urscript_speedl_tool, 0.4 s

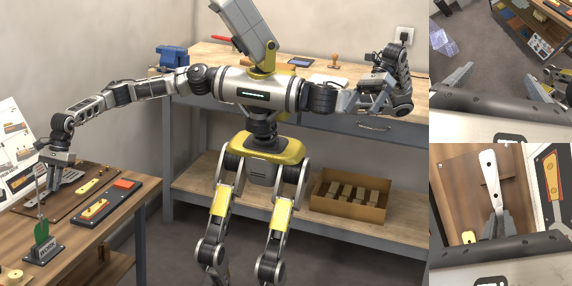R -495 932 1678, -15 93 -34, -92 0 40, 15. L 457 621 1646, -52 68 -52, -42 32 85, 110. Base. Camera 960, 1 41 91, 100 -3 0

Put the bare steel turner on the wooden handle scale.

speedl(in_tool([0.016, -0.126, -0.085, 0.00, 0.00, 0.00]), a=5) # right
rq_move(255) # right
speedl(in_tool([0.000, 0.000, 0.000, 0.00, 0.00, 0.00]), a=5) # left
rq_move(0) # left
set_base([0.000, 0.000, 0.000])
